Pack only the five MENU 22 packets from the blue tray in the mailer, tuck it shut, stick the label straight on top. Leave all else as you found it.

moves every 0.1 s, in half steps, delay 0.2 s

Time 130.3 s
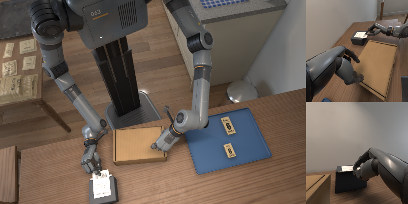C562 R431765300547546424461434436000t517542622i524554624m506544572r487540564e385699405 L501745332479594527556489582023t517481623i526425624m506457575r487460566e547678419

Rm500500497r500500497
R499498502m500500497r500500497
R499484502m500500497
R500466503i499490496m500500497r500501497
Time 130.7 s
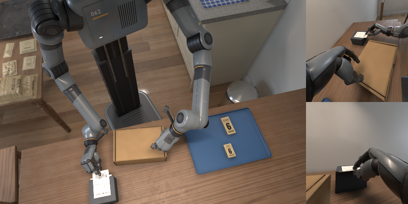C562 R431765300547546424461434436000t517542622i524554624m506544568r487540560e385699405 L501745332479594527556489582023t517481623i526425624m506457575r487460566e547678419

R500452503m500500497
R500442503t502507498e477488535 L499498502
R500436503t502503499i500496498m500501498r500501499e478488537
R502436501t502500500i500499500m500501499r500501500e486488540
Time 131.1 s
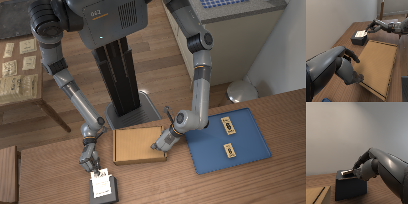C562 R431756300547546425461435436000t516543622i524552623m506544565r487541557e381697412 L501745332479594527556489582023t517481623i526425624m506457575r487460566e547678419

R510446510m500501501r500501501e496490537
R521456525496502499500t502501500m500500502r500500502
R540466550490502500500
R556470571487502500500
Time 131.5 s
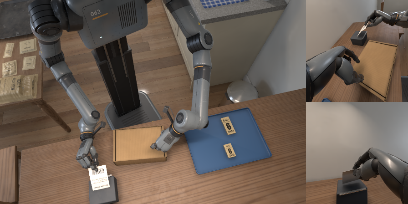C562 R433744303546545424460434436000t517541622i524553624m506545565r487542558e380695421 L501745332479594527556489582023t517481623i526425624m506457575r487460566e547678419

R564476580484502500500t502503499i500497498
R565482578482502501500t502504499i500495498r500500499e504500511
R567492577477502500500t502506498m500500499e502506488
R566500571476504498500i499493498m500500498r500501498e513514472
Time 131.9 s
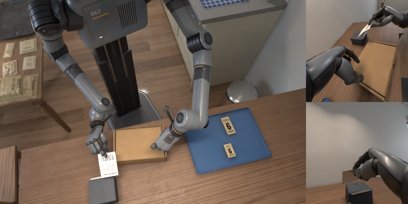C562 R446738319544537418459427445000t517542622i524553624m506544566r487542559e382694428 L501745332479594527556489582023t517481623i526425624m506457575r487460566e547678419

R570514566478506495500t501507498i499492497e526522454
R572524563482506493500t502508497e539526442
R575528566487506494500t502509497i499492496e548526441
R574526564493504497500e557520458
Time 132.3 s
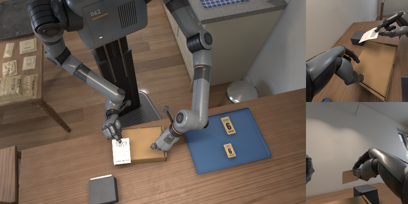C562 R461739334541523412455421459000t516542622i524552624m506544564r486543557e388698419 L501745332479594527556489582023t517481623i526425624m506457575r487460566e547678419

R561520554497502497500e554512484
R544514541498500499500
R524508524
Rt502504499i499495498m500501499
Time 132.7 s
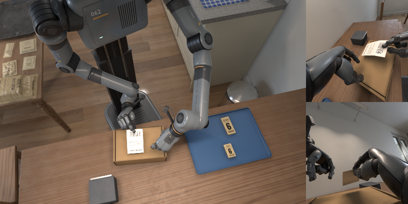C562 R474744346539518410453420463000t516543622i524552623m506544564r486543557e399701415 L501745332479594527556489582023t517481623i526425624m506457575r487460566e547678419

Rt502501500i500498500m500501500
Rm500500501r500499501
Rm500499502r500499502
Ri500497499m500499502
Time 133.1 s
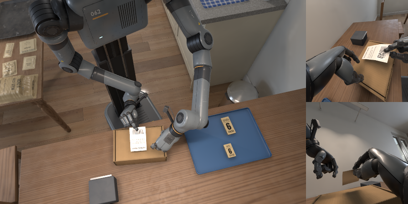C562 R475744347540518410453420463000t517542623i524553624m506545564r486543557e400701415 L501745332479594527556489582023t517481623i526425624m506457575r487460566e547678419

R501506498500500497500 L496500502
R499518494501500496500 L487498500
R498526490502502494500 L476498498
R497530488501502493500 L470498496
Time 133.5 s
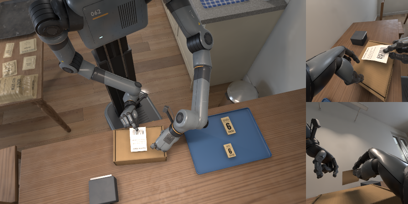C562 R475746346540518410451421463000t517541623i524553624m506544566r487542559e401701414 L500745332479594527556489582023t517481623i526425624m506457575r487460566e547678419

R498528493504500495500 L470498499
R499524502508500499500 L476498498500498500500
R498522509514500501500m500500501r500500501 L470500499
R498518512522500502500 L456506498
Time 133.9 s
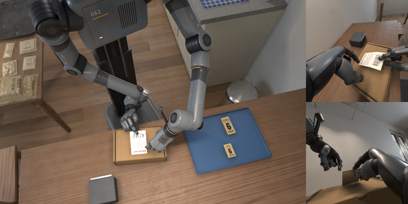C562 R475752345540519410448424460000t517541623i524553624m506544566r487542559e406702412 L494745332478594527556489582023t517481623i526425624m506457575r487460566e546678418

R498516509529500503500 L444514496
R498518506530500504500 L443522495
R499516502529500503500 L453528495
R500510500526500503500 L468532498
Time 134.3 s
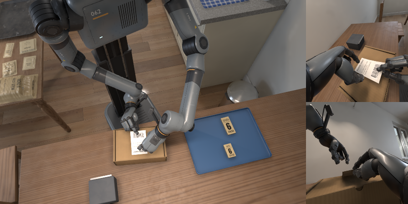C562 R475757347540537416450432447000t517541623i524553624m506544567r487542559e401701418 L483748331478594527555489582023t517481623i526425624m506457575r487460566e540680414

R503506500519500502500 L483532499
R502502501510500500500 L492530501
Re495500496 L497524500
R500500500 L500516500
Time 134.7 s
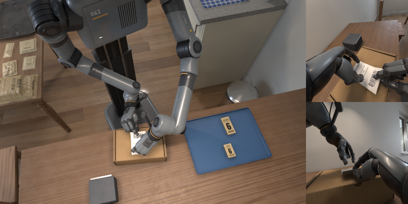C562 R475759347539549422450440437000t517541623i524553624m506544567r487542559e398700421 L478755331478594527555489582023t517481623i526425624m506457575r487460566e535681413

L500510500
hold
hold
hold
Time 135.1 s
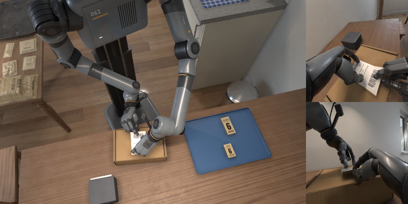C562 R475759347539549422450440437000t517541623i524553624m506544567r487542559e398700420 L478757331478594527555489583023t517481623i526425624m506457575r487460566e534682413

hold
L500502500
L500508500
L500514500
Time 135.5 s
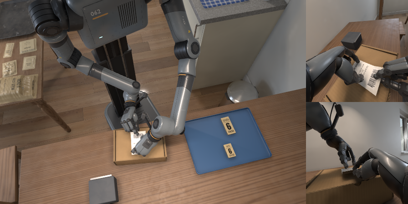C562 R475759347539549422450440437000t517541623i524553624m506544567r487542559e398700420 L478757331478594527555489583023t517481623i526425624m506457575r487460566e534682413

L500514500
L500512500
hold
hold
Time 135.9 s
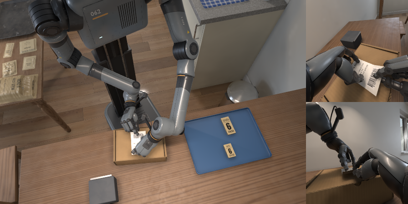C562 R475759347539549422450440437000t517541623i524553624m506544567r487542559e398700420 L478760330478594527555489583023t517481623i526426624m506457575r487460566e532683412

Rt502504499i500496499 Li500500501
Rt502505499i500495498m500500499r500500499
Rt502504499i500497498 L502502501
L502506501
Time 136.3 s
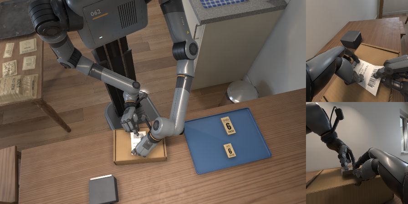C562 R475759347539549422450440437000t517541623i524552624m506544566r487542559e398700420 L478760330478594527555489583023t517481623i526427625m506457575r487460566e532683412

Ri500496499 L502508501
Rt502505498i500495498
Rt502506498i500493498m500500499r500500499 Li500498500
Rt502508497i499493497
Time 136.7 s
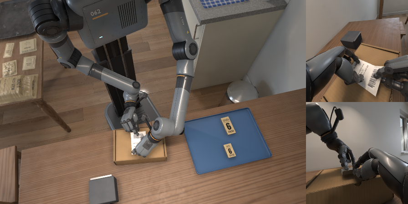C562 R475759347539549422450440437000t517541623i524552624m506544566r487542559e398700420 L478760330478594527555490583023t517481623i526427625m506457575r487460566e531683412

Rt502509497i499492497m500501498r500501498 Li500497500
Rt502510496i499491496 L503508503500500500500i500497501
L502510504492500507500
Rt503510497 L503510505484500513500
L503508505490500510500i500496501
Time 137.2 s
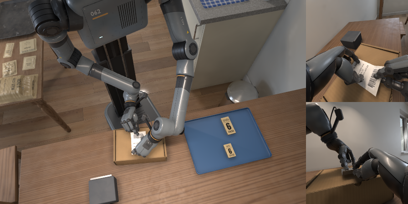C562 R475759347539549422450440437000t516542623i524552624m506545564r486543557e398700420 L478760330476594525556492583023t517481623i526427625m506457575r487460566e532684414

Li500498500
Li500501500
Lt499501501
R500498500t502507497i499493497
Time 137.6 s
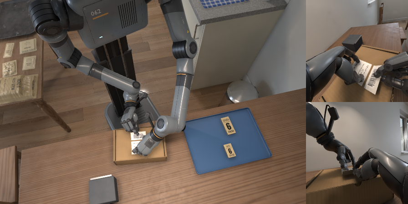C562 R475759347539549422450440437000t516542623i524552624m506545564r486543556e398700420 L478760331471594520556500583024t518481623i526424625m506457575r487460566e532686417

R495492496t501503499i500498499
R489486494t500499500i500501500e479500494 L500510503
R490488497t500499500i500502500e481500492 Lt498501500i500500499
R491492498t500500499i500503500
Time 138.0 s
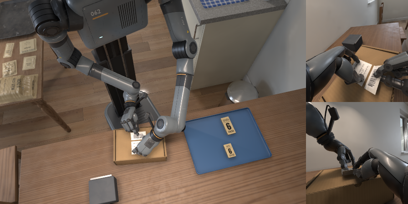C562 R475758347539549422450440437000t516541623i524552624m506545564r486543556e396700420 L478760330471594520556499583023t518481624i526425626m506457575r487460566e532686417

Rt500501499i500503500 Lt497501500
Rt501498499i501506501m500500502r500499502 Lt497501500
Rt501497499m500499505r500499505 Lt496500500
R497498503t501496499i500505501m500498507r500499505
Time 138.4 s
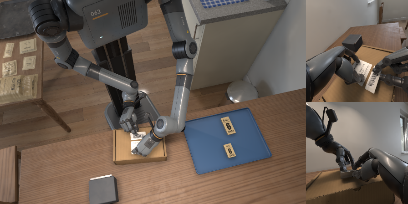C562 R474757346540549422450440437000t516535624i524555624m506545564r486543556e395700419 L478760330471594520556499583024t518482624i526426625m506457575r487460566e532686417

Rt502498499m500499508r500499505
Rr500499505
Ri500501500m500500504r500499504 Lt496500500
Rt503501500m500500502r500499503
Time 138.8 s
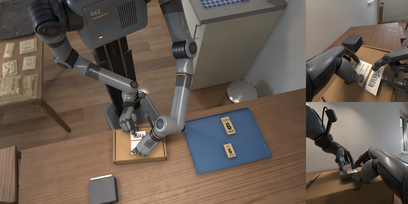C562 R473757346539549422450440437006t515529623i525560625m506543572r487541563e395700420 L478760330471594520556499583024t518482624i526426625m506457575r487460566e532686416

R502496504t503502500
hold
R502498504500500500500 Lt496499499
Rt503502500
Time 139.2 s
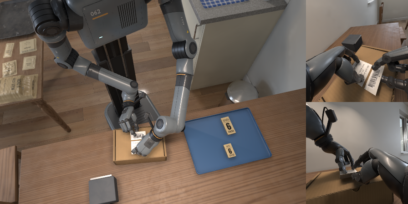C562 R473756346539549422450440437006t516530623i525561625m506543575r487540566e394699420 L477760330471594520556499583025t517482624i526426625m506457575r487460566e532686416

Rt502503500
R503498503 L504508501
hold
R502498501 Lt496499500
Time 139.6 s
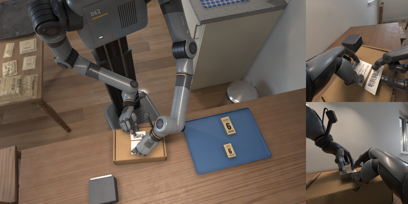C562 R473756347539549422450440438005t517531624i525561625m506544575r487540566e395699420 L478760331471594520556499583024t517482623i526426625m506457575r487460566e532686417

L504510501
hold
hold
R502500501
Rt500501500
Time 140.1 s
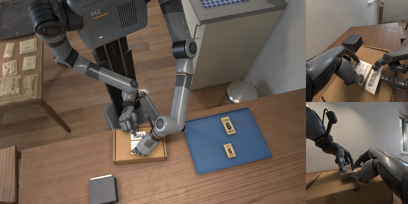C562 R473756347539549422450440438004t517532624i525561625m506544575r487540566e395699420 L478760331471594520556499583024t517482623i526426625m506457575r487460566e532686417

R500500500t499499500 Lt495499501
hold
Rt499499500
hold
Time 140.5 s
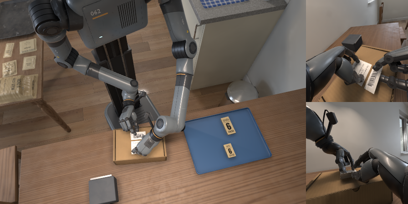C562 R473756348539549422450440438004t518532624i525561625m506544575r487540566e394699420 L478760331471594520556499583024t517481624i526426625m506457575r487460566e531686417

hold
L504510501
Lt496499499
Lt496500499
R501500496
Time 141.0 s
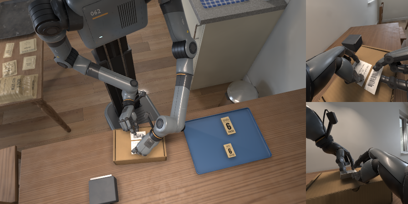C562 R473756348539549422450440438004t517532624i525561625m506544575r487540566e394699420 L477760331471594520556499583023t517481624i526426625m506457575r487460566e532686417

hold
hold
R501502498
hold
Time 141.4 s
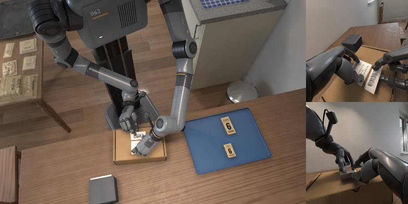C562 R473756347539549422450440438004t517532624i525561625m506544575r487540566e394699420 L477760331471594520556499583024t517481624i526426625m506457575r487460566e532686417

R500496510t500496500i500504500 L503508500503502497500t496501499i500499500
R499490530 L501508498510504488500t496502499
R486480546t500495500i501505500 L503506497511502486500
R470470550t500491500i501508500 L503508500t500502501
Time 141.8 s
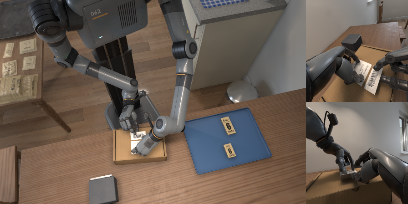C562 R473755350539549422450440437008t517529624i525564625m506544575r487540566e394699422 L477760331475594524557494582024t515482623i526425624m506457575r487460566e531684414

R451460548t500487500i501513500 L504506501498500499500t503500501i500499501
R439454541t500488500i501512500e428466529 L505498504496500502500i500498501
R437458531 L505492504492500507500
R444464525 L502484504488500511500t501500500
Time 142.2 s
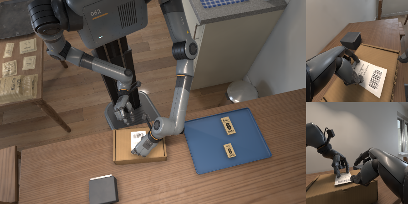C562 R463746361539549422450440437026t517517624i526576625m506544575r487540566e381693430 L478760331477594524557493582026t515483624i526424625m506457575r487460566e532684414

R461474517 L498482512490500510500t501500500
R482488509 L494484523493500505500i500501500
L489492530
L489506532
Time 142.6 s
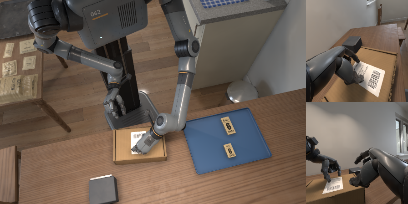C562 R454741365539549422450440437031t517514624i526579625m506544575r487540566e373687433 L477756333471594518557502582026t517483624i526424625m506457575r487460566e536686420

L490518528
L493526518
L497524507
L497516503
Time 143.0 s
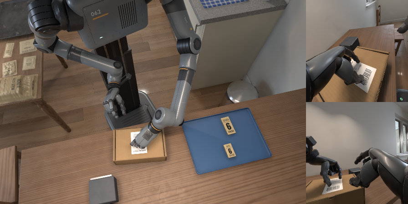C562 R455741364539549422450440438031t517514624i526579625m506544575r487540566e373687433 L475760339471594517557503582026t517483624i526425625m506457575r487460566e537688425

L499514502
Lt500499500
L500510503
L500504503
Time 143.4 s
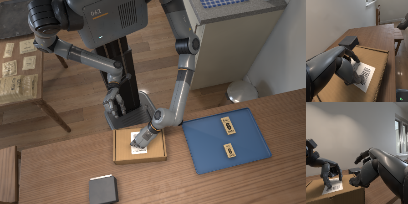C562 R455741365539549422450440438031t517514624i526579625m506544575r487540566e373687433 L475760339471594518557502582027t517484624i526425625m506457575r487460566e536688424

L502482504t499505500i500494500
L505450504t499509500i501491500
L517428504t500505500i501495500
L542424508t500507500i500493500
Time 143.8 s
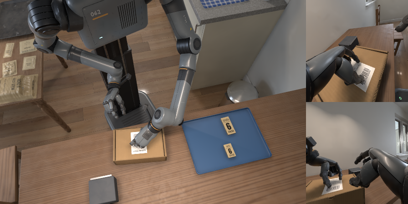C562 R454741364539549422450440438031t517514624i526579625m506544575r487540566e373687433 L476755339471594518557502582032t517487624i527420625m506457575r487460566e539687425

L562430512t500507500i500493500
L577442516
L580456515
L574464513
